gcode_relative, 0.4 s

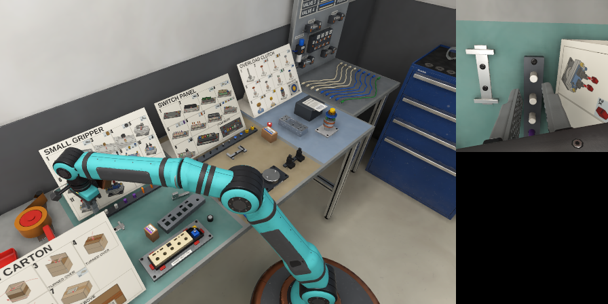R 699 594 81, 0 0 -100, 95 32 0, 26. Base. Camera -147 615 975, 59 -45 -67, -61 -80 0

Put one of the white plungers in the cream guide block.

G91 G1 X0.4 Y0.6 Z-6.9 A-0.2 B0.2 C0.2 S25.8
